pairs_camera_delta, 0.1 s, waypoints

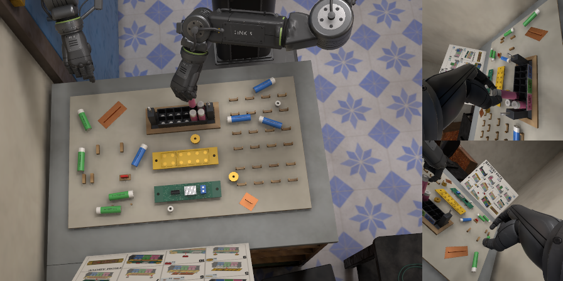R -294 -166 1293, 11 54 84, 20 81 -55, 14, tips 13 21 105, 13 58 105, 5 37 63, -8 34 55, -18 33 50. L -55 -115 1331, 25 49 83, 66 -72 23, 7, tips 14 -25 105, 13 -51 106, 6 -38 53, -8 -36 47, -18 -35 43. Base. Camera 1364, -6 -32 -95

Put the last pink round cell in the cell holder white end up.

R: position x=+0 y=+0 z=+0 rotation rx=+0.2 ry=+0.5 rz=+0.2 grip=-1 thumb thumb_x=+0 thumb_y=+0 thumb_z=+0 index index_x=+0 index_y=-1 index_z=+0 middle middle_x=+1 middle_y=+0 middle_z=-2 ring ring_x=+0 ring_y=+0 ring_z=+0 little little_x=+0 little_y=+0 little_z=+0 | L: position x=+1 y=+8 z=+24 rotation rx=-0.3 ry=-0.2 rz=-0.4 grip=-7 thumb thumb_x=+1 thumb_y=-10 thumb_z=-3 index index_x=+1 index_y=+9 index_z=-3 middle middle_x=+0 middle_y=+0 middle_z=+0 ring ring_x=+0 ring_y=+1 ring_z=+0 little little_x=+0 little_y=+0 little_z=+0 | base forward=+0 left=+0 turn_left=+0.0
